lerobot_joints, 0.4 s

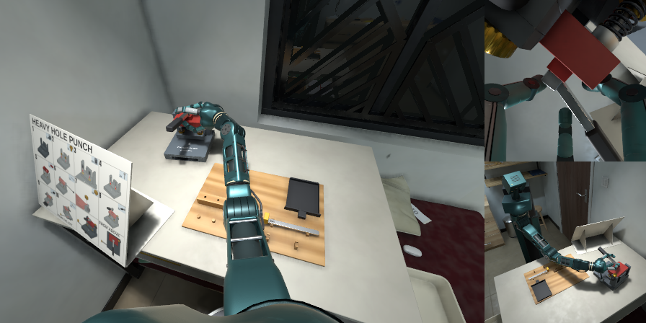R joints -40 51 61 51 -32 -151, 507 591 162, -23 96 -15, -94 -26 -21, 48, tips 0 -33 153, 28 16 153, -27 16 153. Torso joints 466. Base. Head 34 46. Camera 95 43 563, 58 39 -71, 56 -83 0
{"j1.pos": -40.3, "j2.pos": 51.5, "j3.pos": 60.7, "j4.pos": 51.1, "j5.pos": -31.8, "j6.pos": -150.9, "grip.pos": 32, "thumb_x.pos": 0.0, "thumb_y.pos": -33.1, "thumb_z.pos": 152.9, "index_x.pos": 27.8, "index_y.pos": 16.0, "index_z.pos": 152.5, "middle_x.pos": -27.4, "middle_y.pos": 15.8, "middle_z.pos": 152.7, "t1.pos": 465.6, "forward.pos": 0.0, "left.pos": 0.0, "turn_left.pos": 0.0, "pan.pos": 34.1, "tilt.pos": 45.5}

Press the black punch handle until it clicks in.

{"j1.pos": -40.4, "j2.pos": 51.1, "j3.pos": 59.0, "j4.pos": 51.4, "j5.pos": -31.8, "j6.pos": -151.7, "grip.pos": 22, "thumb_x.pos": 0.0, "thumb_y.pos": -27.1, "thumb_z.pos": 150.9, "index_x.pos": 27.9, "index_y.pos": 16.4, "index_z.pos": 152.9, "middle_x.pos": -27.5, "middle_y.pos": 15.5, "middle_z.pos": 152.7, "t1.pos": 465.0, "forward.pos": 0.1, "left.pos": 0.0, "turn_left.pos": 0.0, "pan.pos": 34.1, "tilt.pos": 45.5}
